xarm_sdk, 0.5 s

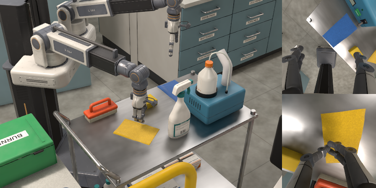R 544 -408 897, 1 4 -100, -28 -96 -4, 0, tips 0 -5 145, 12 4 146, -12 4 146. L 637 -32 1079, 0 0 -100, 0 -100 0, 126, tips 0 75 145, 12 -74 147, -12 -74 147. Camera 818 -1812 2020, -16 81 -57, 98 18 -1
right.set_servo_cartesian([543.9, -407.8, 896.8, -177.7, 0.3, -16.4])
right.set_gripper_position(0)
right.move_thumb(0.0, -4.8, 145.2)
right.move_index(11.5, 3.8, 146.4)
right.move_middle(-11.5, 3.7, 146.4)
left.set_servo_cartesian([636.8, -32.2, 1078.9, -179.9, 0.1, 0.0])
left.set_gripper_position(850)
left.move_thumb(0.0, 75.2, 145.4)
left.move_index(11.5, -74.1, 146.5)
left.move_middle(-11.5, -74.1, 146.5)

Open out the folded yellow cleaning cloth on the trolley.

right.set_servo_cartesian([545.8, -401.4, 879.2, -180.6, 0.0, -15.9])
right.set_gripper_position(215)
right.move_thumb(0.0, -24.6, 145.2)
right.move_index(11.5, 23.7, 146.3)
right.move_middle(-11.5, 23.8, 146.4)
left.set_servo_cartesian([636.6, -32.1, 1079.1, -180.0, 0.0, 0.0])
